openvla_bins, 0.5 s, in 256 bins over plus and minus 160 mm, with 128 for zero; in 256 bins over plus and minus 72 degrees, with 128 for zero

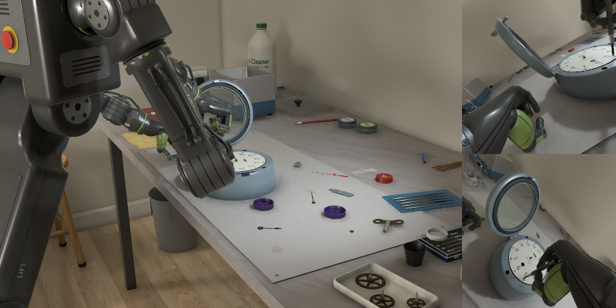R -39 -27 1382, 13 92 37, 77 -33 55, 0, tips 17 35 107, 19 53 108, 7 45 63, -10 43 56, -22 41 51. L -130 13 1586, 40 89 22, -86 45 -23, 3, tips 17 -34 107, 18 -60 107, 6 -43 74, -10 -40 66, -21 -39 59. Base. Camera 554, -4 -94 -33

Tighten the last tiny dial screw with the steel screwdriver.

126 127 128 123 37 97 0 128 128 128 128 128 128 128 128 128 128 128 128 128 128 128 129 128 127 128 128 128 8 128 128 128 128 128 128 128 128 128 128 128 128 128 128 128 128 128 128
